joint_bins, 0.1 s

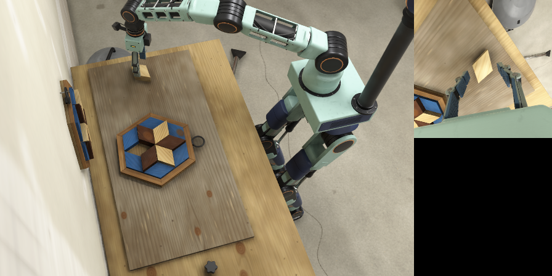R joints 20 66 -21 49 21 68 -12, 621 -325 81, 0 0 -100, -43 -90 0, 79. Torso joints 394. Base. Camera 753 865 1509, -18 -48 -86, -96 27 5

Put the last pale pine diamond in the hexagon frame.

128 130 128 127 128 126 128 146 128 128 128 128
